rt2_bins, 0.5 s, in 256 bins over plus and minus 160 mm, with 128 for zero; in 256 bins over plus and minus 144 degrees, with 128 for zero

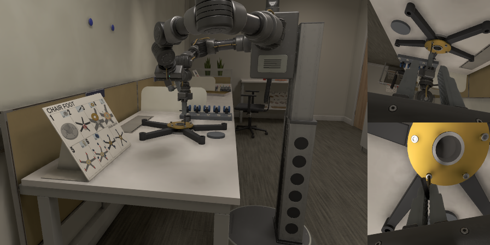R 488 -85 129, 0 0 -100, -6 -100 0, 5. L 450 267 306, 0 -71 -71, 100 0 0, 30. Base. Camera 142 1365 429, 23 -94 -24, -97 -24 0

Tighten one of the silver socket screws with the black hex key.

0 126 126 128 128 128 72 255 128 128 128 128 128 128 186 128 128 128
